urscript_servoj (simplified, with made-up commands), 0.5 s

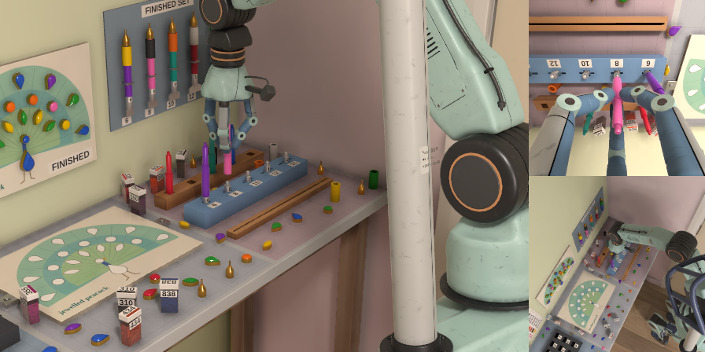R joints -10 23 92 -2 56 -66, 496 91 129, 0 0 -100, 23 97 0, 8, tips 0 -11 146, 11 6 146, -11 6 146. Torso joints 209. Camera -739 886 733, 74 -53 -41, -57 -82 2
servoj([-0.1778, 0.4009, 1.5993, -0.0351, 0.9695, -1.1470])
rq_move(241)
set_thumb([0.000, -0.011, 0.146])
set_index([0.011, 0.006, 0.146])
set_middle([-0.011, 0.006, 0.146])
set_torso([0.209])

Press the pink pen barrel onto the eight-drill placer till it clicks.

servoj([-0.1726, 0.4331, 1.5976, -0.0263, 0.9492, -1.1565])
rq_move(255)
set_thumb([0.000, 0.003, 0.138])
set_index([-0.008, -0.004, 0.134])
set_middle([0.007, -0.004, 0.134])
